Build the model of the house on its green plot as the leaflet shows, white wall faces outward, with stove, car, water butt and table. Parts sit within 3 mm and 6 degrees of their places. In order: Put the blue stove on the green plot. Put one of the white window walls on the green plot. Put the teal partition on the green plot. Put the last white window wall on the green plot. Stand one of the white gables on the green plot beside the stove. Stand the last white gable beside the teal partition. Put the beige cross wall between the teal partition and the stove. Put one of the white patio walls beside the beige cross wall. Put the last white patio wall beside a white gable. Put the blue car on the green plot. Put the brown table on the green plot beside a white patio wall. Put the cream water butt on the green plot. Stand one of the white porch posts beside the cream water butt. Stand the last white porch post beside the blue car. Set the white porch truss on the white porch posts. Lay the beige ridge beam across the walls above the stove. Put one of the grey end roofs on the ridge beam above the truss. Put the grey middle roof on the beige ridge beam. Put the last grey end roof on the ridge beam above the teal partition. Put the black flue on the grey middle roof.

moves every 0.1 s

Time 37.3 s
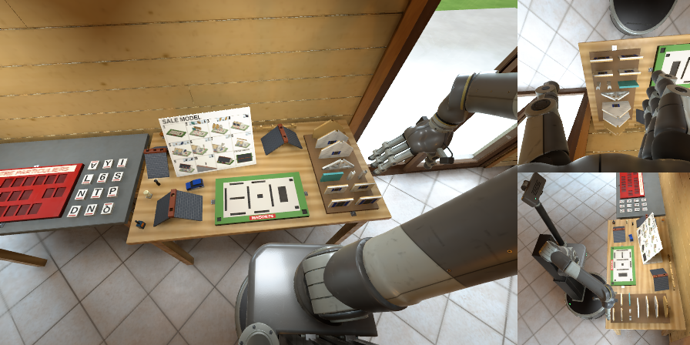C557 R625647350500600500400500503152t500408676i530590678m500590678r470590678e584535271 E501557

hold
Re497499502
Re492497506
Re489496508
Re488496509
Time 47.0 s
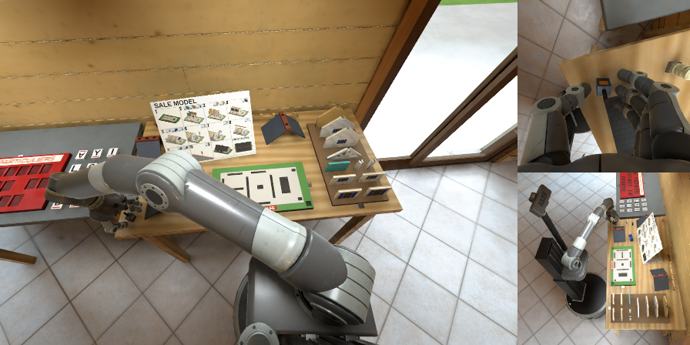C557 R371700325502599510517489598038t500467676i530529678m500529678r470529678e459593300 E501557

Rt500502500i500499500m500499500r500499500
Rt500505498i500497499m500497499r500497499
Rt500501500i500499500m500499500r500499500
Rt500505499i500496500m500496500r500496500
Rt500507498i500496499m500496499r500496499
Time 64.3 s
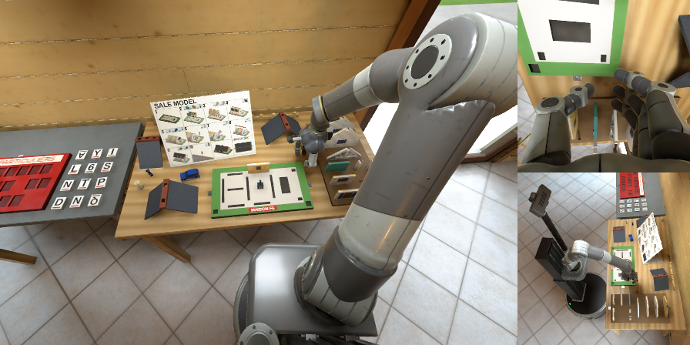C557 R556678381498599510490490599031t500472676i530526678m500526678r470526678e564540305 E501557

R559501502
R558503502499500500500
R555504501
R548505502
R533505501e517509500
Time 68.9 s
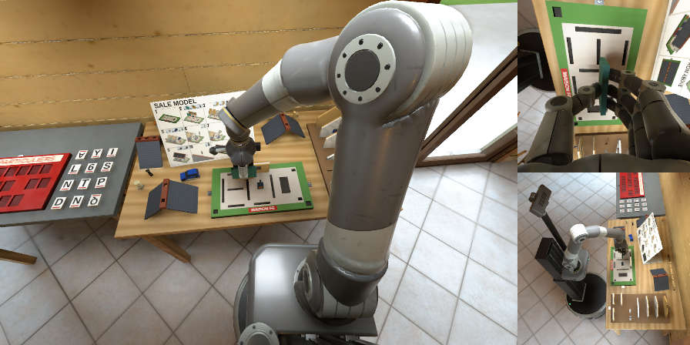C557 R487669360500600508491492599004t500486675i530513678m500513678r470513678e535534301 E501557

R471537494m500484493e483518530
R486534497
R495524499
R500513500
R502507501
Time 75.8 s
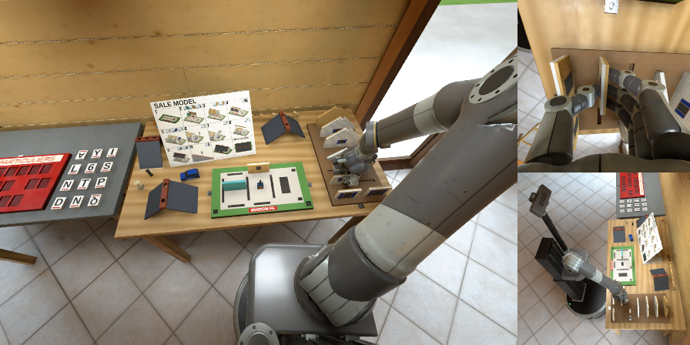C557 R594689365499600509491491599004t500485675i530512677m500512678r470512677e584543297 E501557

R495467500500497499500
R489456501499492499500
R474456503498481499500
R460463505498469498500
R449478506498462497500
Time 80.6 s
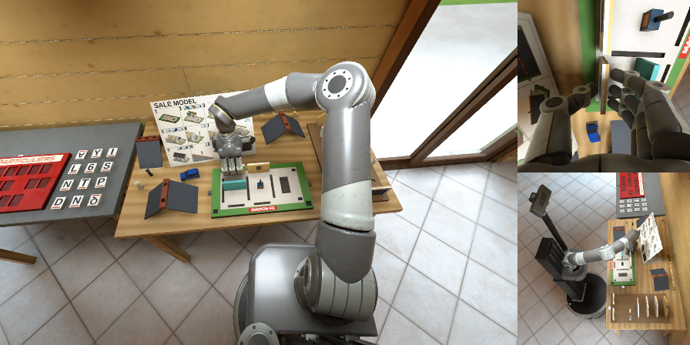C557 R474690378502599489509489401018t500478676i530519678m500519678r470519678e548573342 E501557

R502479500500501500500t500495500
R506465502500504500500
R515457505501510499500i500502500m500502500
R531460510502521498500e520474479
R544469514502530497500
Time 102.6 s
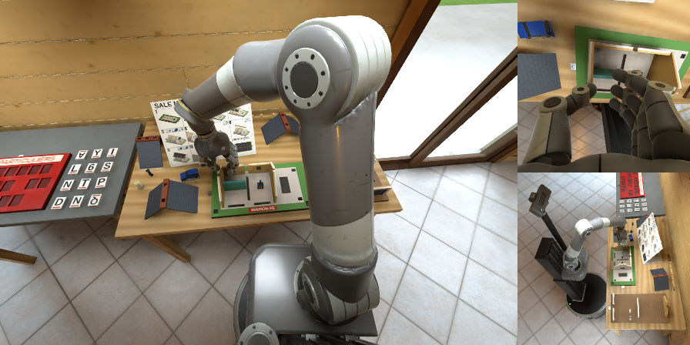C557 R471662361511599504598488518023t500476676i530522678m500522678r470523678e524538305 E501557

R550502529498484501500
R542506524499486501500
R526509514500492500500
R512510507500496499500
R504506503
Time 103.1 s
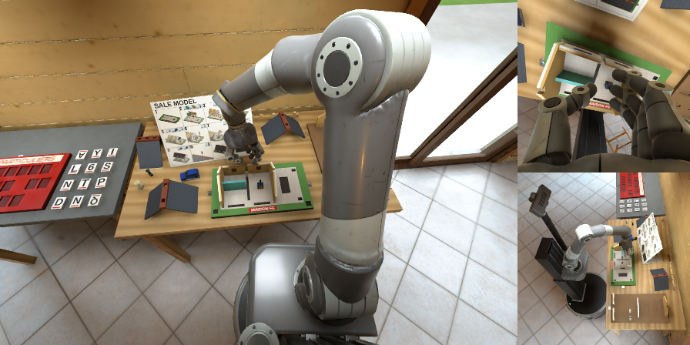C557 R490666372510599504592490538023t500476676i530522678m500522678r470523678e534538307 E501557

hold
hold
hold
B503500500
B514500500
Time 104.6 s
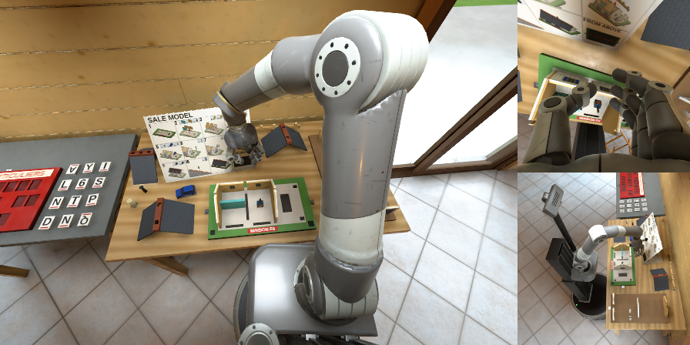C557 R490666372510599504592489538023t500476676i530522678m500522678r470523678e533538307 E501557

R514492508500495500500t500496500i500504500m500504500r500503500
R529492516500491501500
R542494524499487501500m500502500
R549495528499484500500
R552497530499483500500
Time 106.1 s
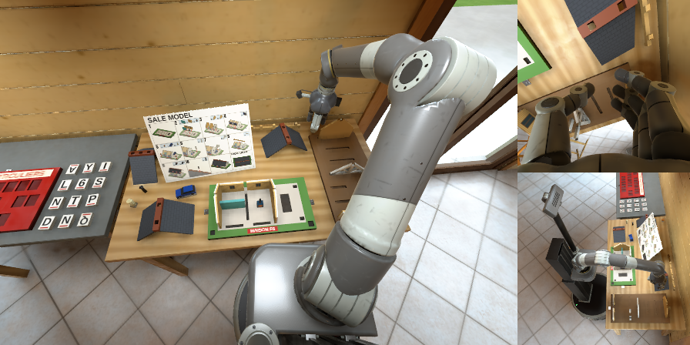C557 R567662416502600508529492595031t500472676i530526678m500526678r470526678e572553320 E501557

R553502531501483499500
R553503530501483500500
R550503528502484500500
R545504526502485499500
R533505519501489499500
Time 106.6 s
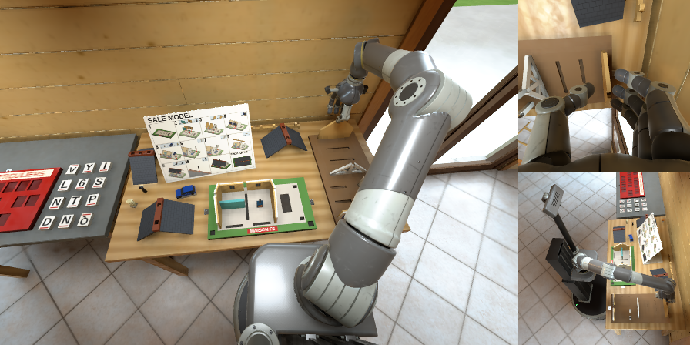C557 R595664432499600510498490600031t500472676i530526678m500526678r470526678e584572330 E501557

R520506513501493499500
R510505507
R504504502501499499500
hold
hold
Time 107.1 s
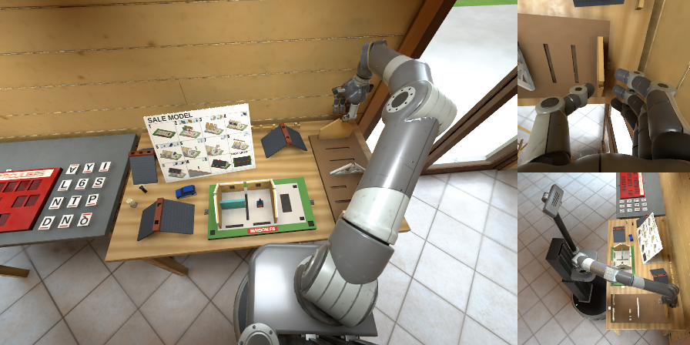C557 R601666435499599510491490599031t500472676i530526678m500526678r470526678e585578333 E501557

hold
hold
hold
R500511500t500505500i500495500m500495500r500494500
R500522499
R500527499t500505500i500495500m500495500r500494500
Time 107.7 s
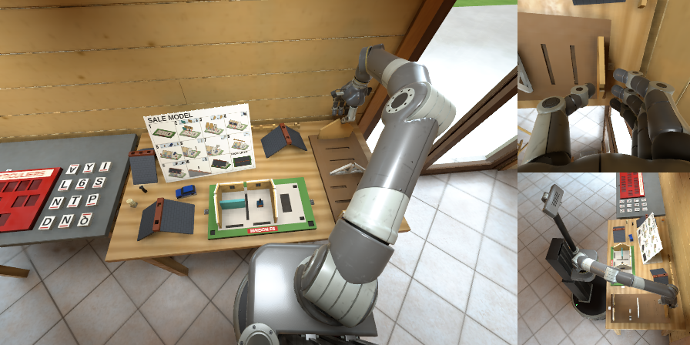C557 R601669435499599510491490599027t500474676i530524678m500524678r470523678e586579333 E501557

R501524499t500505500i500495500m500495500r500494500
R500516500t500505500i500495500m500495500r500494500
R499509500t500505500i500495500m500495500r500494500
Rt500505500i500495500m500495500r500494500
Rt500505500i500495500m500495500r500494500
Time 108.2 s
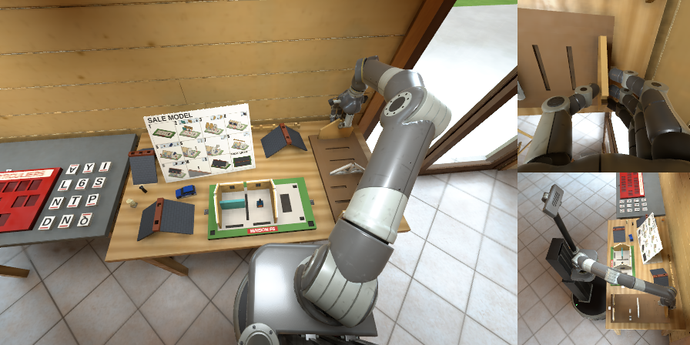C557 R601679435499599510491490599011t500481676i530516678m500516678r470514679e587582334 E501557

Rt500505500i500495500m500495500r500494500
Rt500499500i500495500m500495500r500499499
R500500500t500501500i500499500m500499500r500497499
Rt500511496i500495498m500495498r500493497
R500499500t500522490i500491496m500491496r500488496
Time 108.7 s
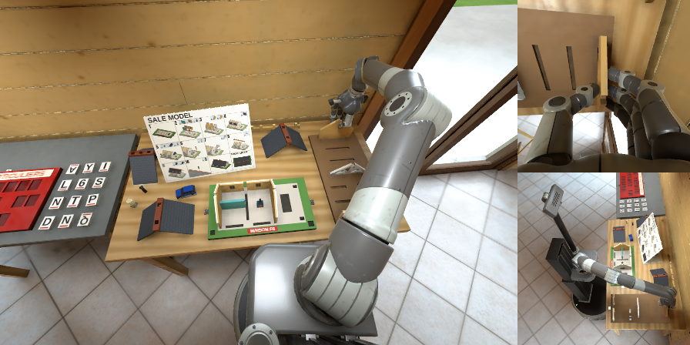C557 R601679435499599511491489599007t500481677i530513679m500512679r470511679e587582334 E501557

R500492500t500529485i500487494m500487494r500484493
R500482499i500487494m500487494
R497467497500501501500i500486494m500486494r500484493e499486493
R493455493500503501500e496477489
R485450486499506500500e491467483
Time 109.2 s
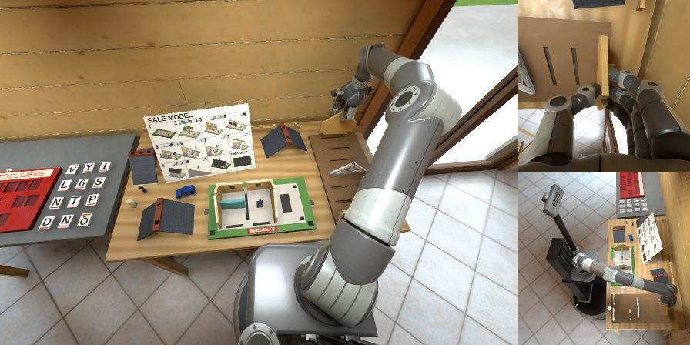C557 R600665433499599511493489599004t500484676i530512678m500511678r470511678e585575330 E501557

R476452479499510500500
R469458473499513500500
R464466467498515500500
R459474463498516501500
R457480462498517501500
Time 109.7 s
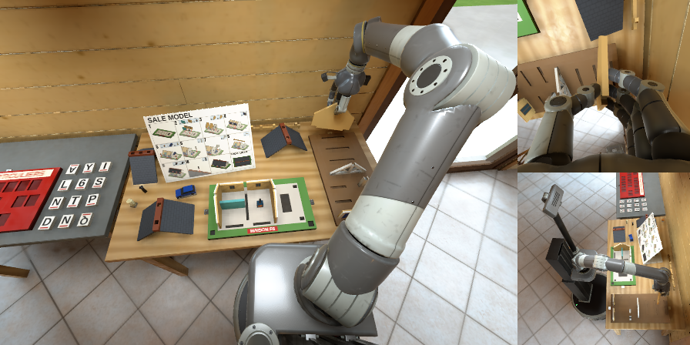C557 R582644418501599510518490598004t500484676i530512678m500511678r470511678e576551315 E501557

R456485461498518501500
R456490461498518501500
R455493460498518500500
R455495459498518500500e476479472
R454497459499518500500
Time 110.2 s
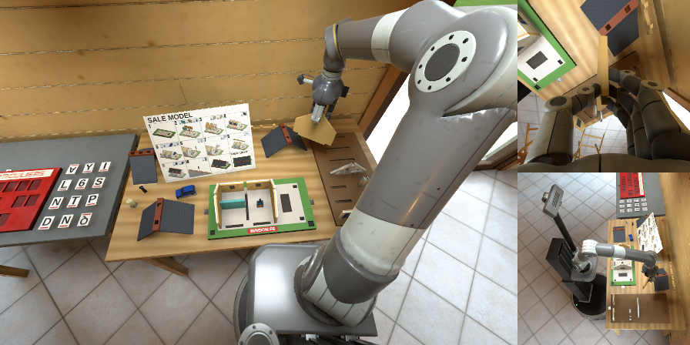C557 R559639398504600508548491588004t500484676i530512678m500511678r470511678e561535298 E501557

R455499460499519500500
R454500460498519501500
R455500460499518500500
R456500460499518500500
R455499460499518500500
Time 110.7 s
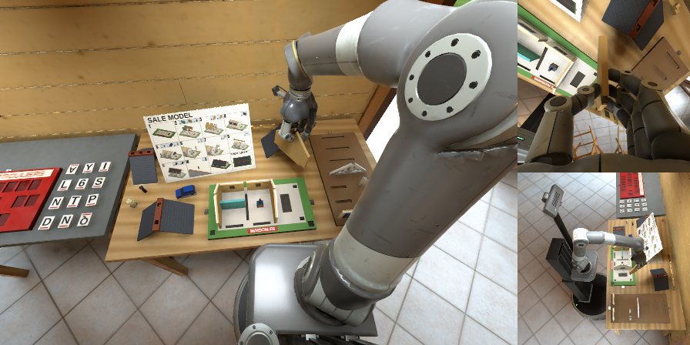C557 R531638373507600505578492562004t500484676i530512678m500511678r470511678e547528283 E501557

R455499460499518500500
R455500460499518500500
R455500460500518500500
R455501461500518499500
R456506461499518499500
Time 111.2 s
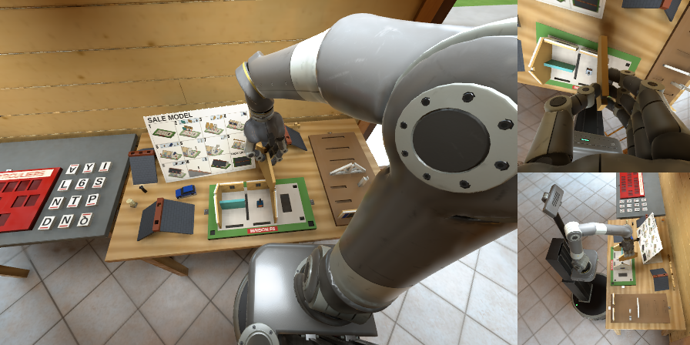C557 R508638353509600503593490534004t500484676i530512678m500511678r470511678e538525270 E501557

R458515463499517500500
R467527471500513500500
R477536480500509500500
R488533490500505501500
R496523497
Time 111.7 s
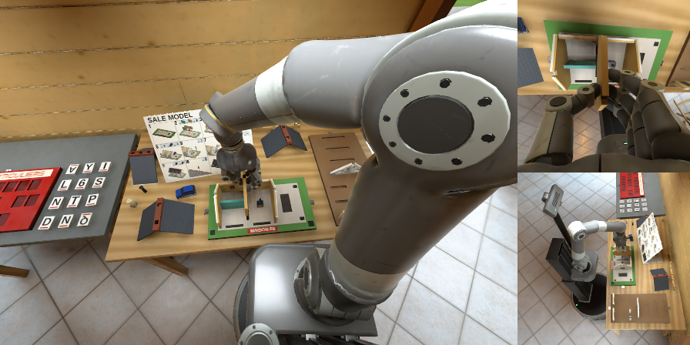C557 R490652337511599501599489510004t500484676i530512678m500511678r470511678e536526277 E501557

R500513499e503503514
R500507500500500500500
hold
hold
hold
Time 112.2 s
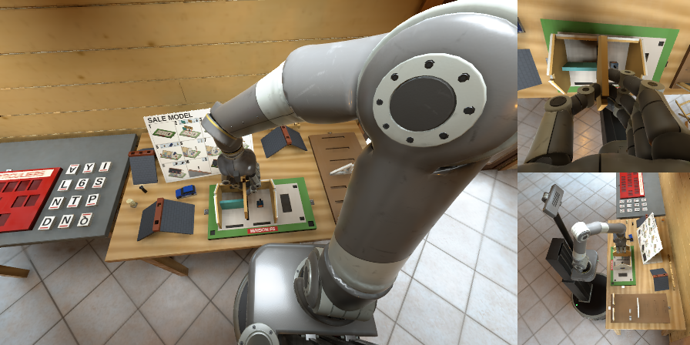C557 R490658337511599501599489509004t500484676i530512678m500511678r470511678e537527282 E501557

hold
R500502500500499500500
R500503500500498499500
R500503501
R500501501500499499500
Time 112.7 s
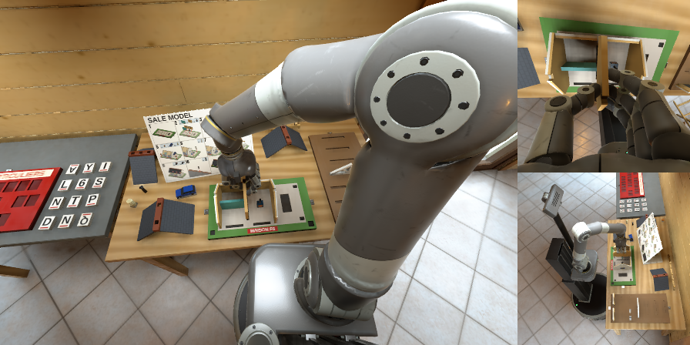C557 R490659337512599501599488511004t500484676i530512678m500511678r470511678e537528283 E501557

R500500500
hold
hold
R500500500
R500501500499500500500
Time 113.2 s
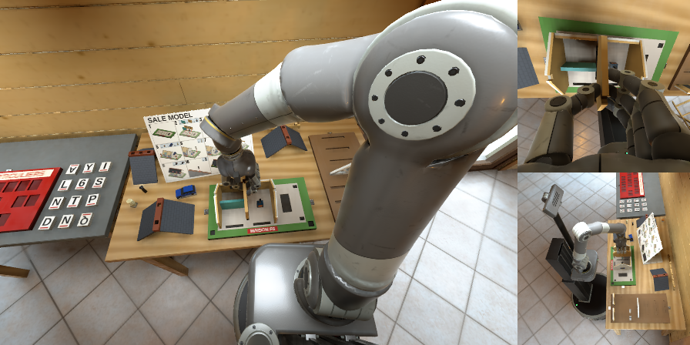C557 R490659337513599501599487511004t500484676i530512678m500511678r470511678e537528284 E501557

R500503500
R500506500
R500507500
R500507500
R500506500
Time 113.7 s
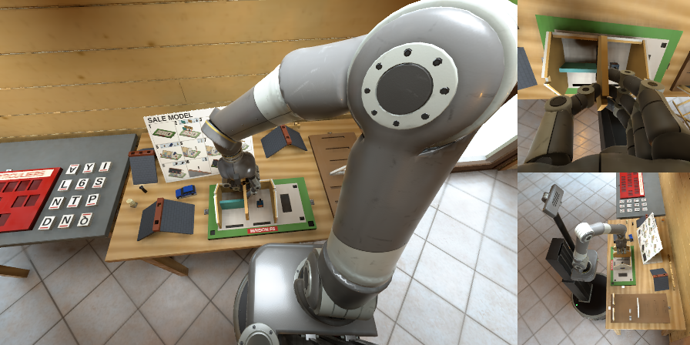C557 R490662337513599500599488511004t500484676i530512678m500511678r470511678e537529287 E501557

R500505500
hold
hold
hold
R500508499
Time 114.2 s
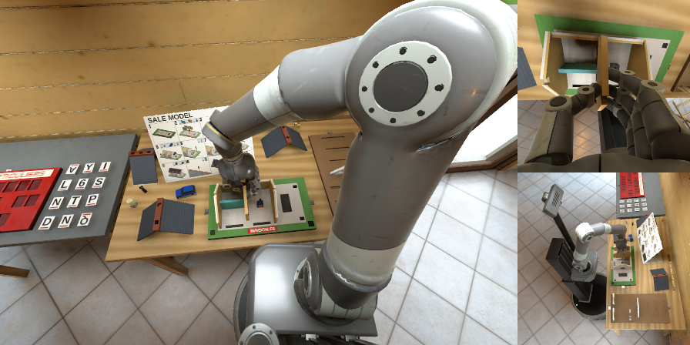C557 R489664337513599500599488511004t500484676i530512678m500511678r470511678e537529289 E501557

R500517500501500500500
R500523501
R500524500
R500519499
R500513499
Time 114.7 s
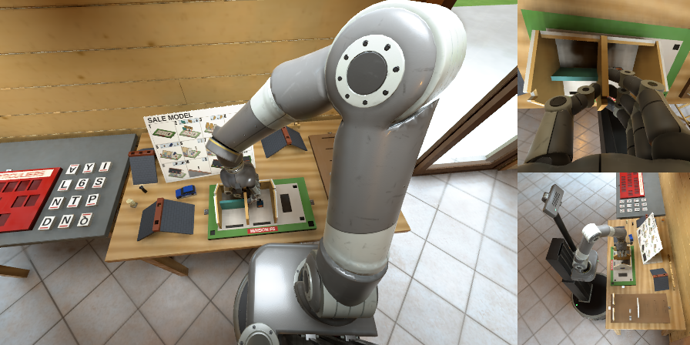C557 R489676337513599501599487511004t500484676i530512678m500511678r470511678e535533298 E501557

R500509500
R501507500
R501504500
hold
hold
Rt500514494i500492497m500492497r500492497
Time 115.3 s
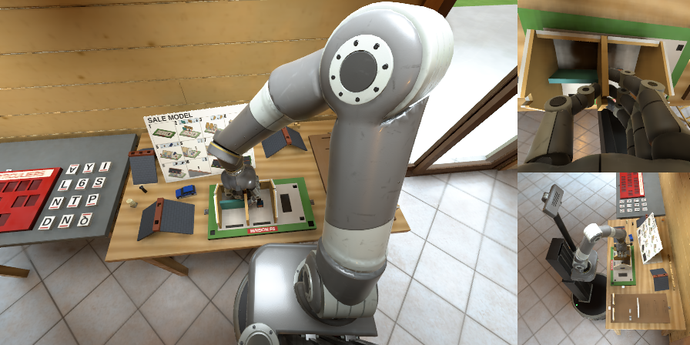C557 R490678337513599501599487511004t500484675i530512678m500511678r470511678e534534300 E501557

R500500500t500499500i500499500m500499500r500499500
Rt500498500i500501500m500502500r500501500
R500500500t500498500i500503500m500503500r500503500
Rt500497500i500504500m500504500r500504500
Rt500493500i500509500m500509500r500512500
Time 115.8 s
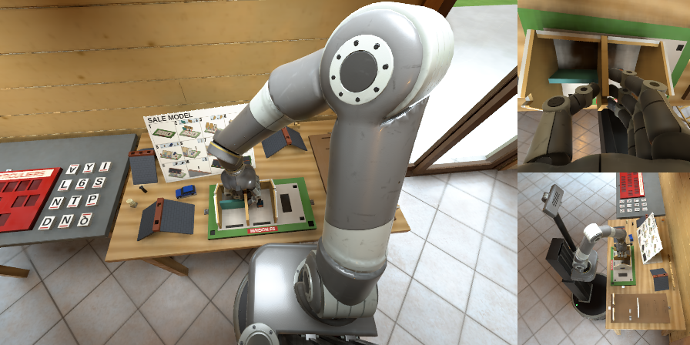C557 R490678337513599501599487511011t500480676i530516678m500515678r470514679e534534300 E501557

Rt500492500r500510500
R500498500t500498500i500503500m500504500r500505499
R500492500t500495500i500506500m500506500r500506499
R500484500m500505500
R503472500500499500500r500504500
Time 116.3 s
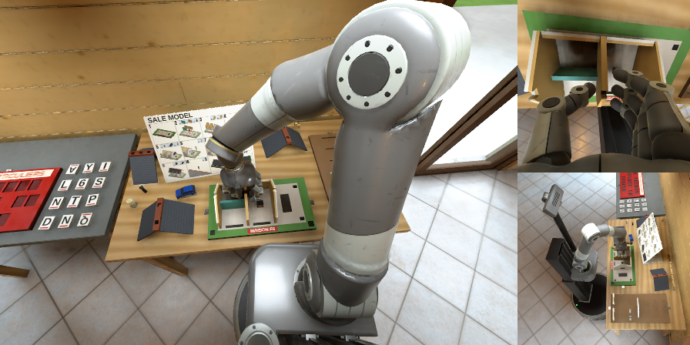C557 R490673337513599501599487512028t500473676i530525678m500525678r470525678e535533297 E501557

R508465499499497500500
R528473498499491501500
R548485497499485501500
R558494497499482501500
R557498498499482501500
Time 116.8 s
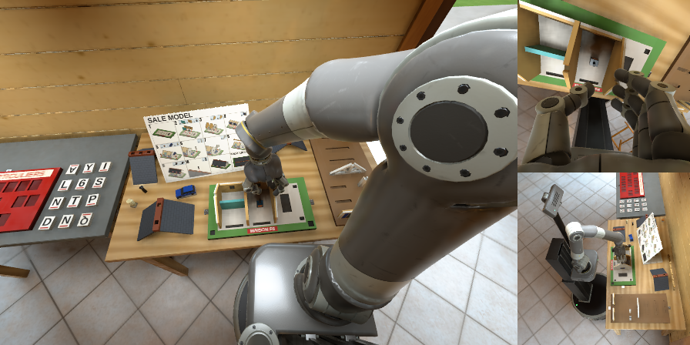C557 R508662336510599503594489532031t500472676i530526678m500526678r470526678e538526273 E501557

R555500507499482501500
R555500517499481500500
R557500518499481500500
R557499514500482500500
R558499508501482500500
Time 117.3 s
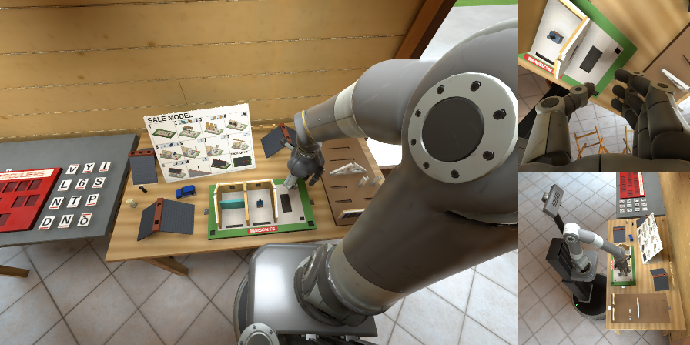C557 R543662343506600505575492565031t500472676i530526678m500526678r470526678e541525268 E501557

R559500502500483499500
R559500497500483499500
R558500492501483499500
R557500485501483499500
R556501481500482499500
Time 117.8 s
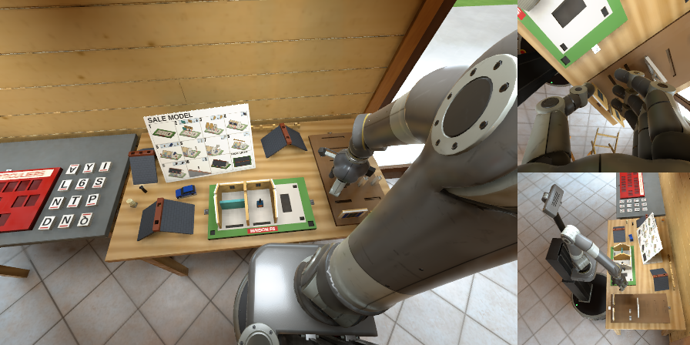C557 R575663338504600508550492586031t500472676i530526678m500526678r470526678e545525267 E501557

R554502478500481499500
R553503477501480499500
R554506484501480499500
R557508492500481499500e534506514
R558512497500481499500
